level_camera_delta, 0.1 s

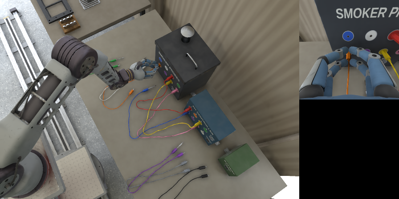R 28 1048 551, 80 35 48, 51 0 -86, 0, tips 18 -8 145, 18 7 144, -18 8 145, -18 -11 145. Base. Camera 1175, 0 95 32, 100 0 0

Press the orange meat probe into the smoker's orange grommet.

R482485488500500499530t500485502i500516503m500515502r500488502 B500500500
